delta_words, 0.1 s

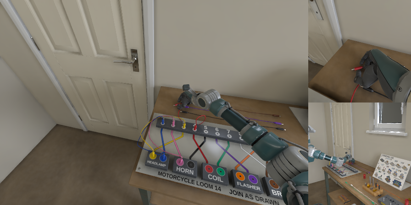R 133 531 539, -53 84 12, 21 -1 98, 11, tips 17 28 106, 18 65 108, 6 43 74, -10 40 66, -22 39 60. Base. Camera 1391, 0 69 72, 100 0 0

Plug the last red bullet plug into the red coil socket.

R left 1 down 10 away 2 tipaway 0 open 1t500500500i500501501m500500500r500500499l500500500 B500500500
